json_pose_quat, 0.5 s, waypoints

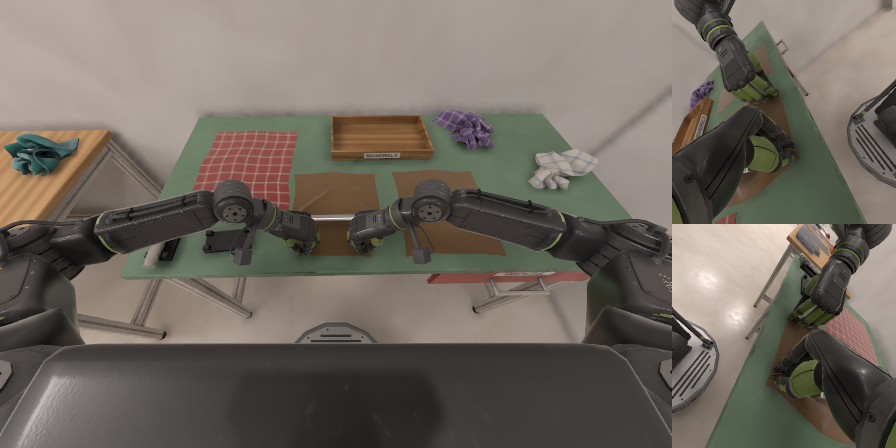R 341 -66 866, 0 2 -100, 9 100 2, 0, tips 14 34 125, 21 50 125, 4 49 126, -13 48 122, -28 52 109. L 339 79 866, 0 -2 -100, -9 100 -2, 0, tips 14 -36 125, 22 -50 126, 4 -51 126, -13 -50 122, -28 -52 110. Base. Head 0 58. Camera 91 0 1389, 53 0 -85, 0 -100 0
{"right": {"position": [0.341, -0.066, 0.866], "rotation": [0.001, 0.045, 0.999, 0.012], "gripper": 0.000, "thumb": [0.014, 0.034, 0.125], "index": [0.021, 0.050, 0.125], "middle": [0.004, 0.049, 0.126], "ring": [-0.013, 0.048, 0.122], "little": [-0.028, 0.052, 0.109]}, "left": {"position": [0.339, 0.079, 0.866], "rotation": [0.001, 0.047, -0.999, 0.011], "gripper": 0.000, "thumb": [0.014, -0.036, 0.125], "index": [0.022, -0.050, 0.126], "middle": [0.004, -0.051, 0.126], "ring": [-0.013, -0.050, 0.122], "little": [-0.028, -0.052, 0.110]}, "base": [0.000, 0.000, 0.000], "head": [-0.001, 1.012]}

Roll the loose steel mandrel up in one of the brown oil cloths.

{"right": {"position": [0.341, -0.064, 0.865], "rotation": [0.000, 0.045, 0.999, 0.013], "thumb": [0.018, 0.068, 0.111], "index": [0.019, 0.032, 0.117], "middle": [0.005, 0.039, 0.121], "ring": [-0.012, 0.047, 0.122], "little": [-0.028, 0.049, 0.109]}, "left": {"position": [0.339, 0.079, 0.864], "rotation": [0.003, 0.047, -0.999, 0.011], "thumb": [0.019, -0.070, 0.110], "index": [0.019, -0.032, 0.117], "middle": [0.005, -0.041, 0.121], "ring": [-0.013, -0.047, 0.122], "little": [-0.028, -0.049, 0.110]}, "head": [0.000, 1.012]}
